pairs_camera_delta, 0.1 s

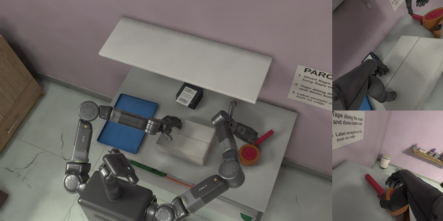R 425 121 1881, 37 28 89, 83 34 -45, 45, tips 15 17 124, 21 76 125, 4 76 125, -12 78 122, -27 80 109. L 40 112 1945, 12 49 86, -73 64 -26, 61, tips 15 -9 124, 21 -86 125, 4 -83 125, -12 -85 121, -27 -87 109. Base. Camera 1856, -11 -49 -86

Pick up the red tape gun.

R: position x=+57 y=-13 z=+17 rotation rx=-2.4 ry=+6.8 rz=-7.1 grip=+1 thumb thumb_x=+0 thumb_y=+0 thumb_z=+0 index index_x=+0 index_y=+1 index_z=+0 middle middle_x=+0 middle_y=+0 middle_z=+0 ring ring_x=+0 ring_y=+0 ring_z=+0 little little_x=+0 little_y=-1 little_z=+0 | L: position x=+0 y=+2 z=+4 rotation rx=-0.1 ry=-0.2 rz=+0.0 grip=+3 thumb thumb_x=+1 thumb_y=+3 thumb_z=+0 index index_x=+0 index_y=+1 index_z=+0 middle middle_x=+0 middle_y=-2 middle_z=+1 ring ring_x=+0 ring_y=+0 ring_z=+0 | base forward=+0 left=+0 turn_left=+0.0
